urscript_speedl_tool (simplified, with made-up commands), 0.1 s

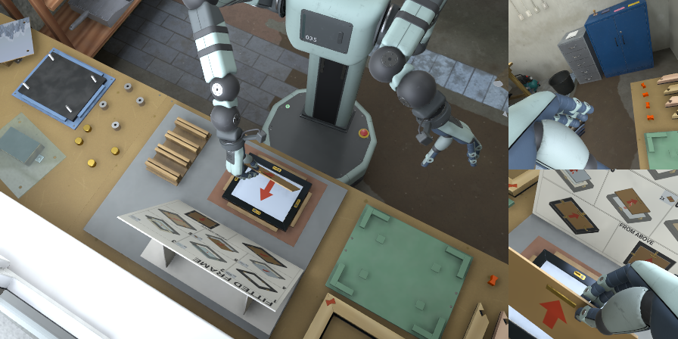R -63 1104 467, 55 82 14, -46 44 -77, 0, tips 13 35 104, 20 46 105, 5 46 105, -8 36 47. L 362 882 380, 1 91 -42, -100 0 -2, 81, tips 13 10 103, 18 -89 104, 3 -89 105, -11 -90 102. Base. Camera 1265, -5 92 39, 100 6 0

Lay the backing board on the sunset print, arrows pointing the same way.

right: speedl(in_tool([0.000, 0.000, 0.000, 0.00, 0.00, 0.00]), a=5)
right: rq_move(255)
right: set_thumb([0.000, 0.000, 0.000])
right: set_index([0.000, 0.000, 0.000])
right: set_middle([0.000, 0.000, 0.000])
right: set_ring([0.000, 0.000, 0.000])
left: speedl(in_tool([0.000, 0.000, 0.000, 0.00, 0.00, 0.00]), a=5)
left: rq_move(0)
left: set_thumb([0.000, 0.000, 0.000])
left: set_index([0.000, 0.000, 0.000])
left: set_middle([0.000, 0.000, 0.000])
left: set_ring([0.000, 0.000, 0.000])
set_base([0.000, 0.000, 0.00])
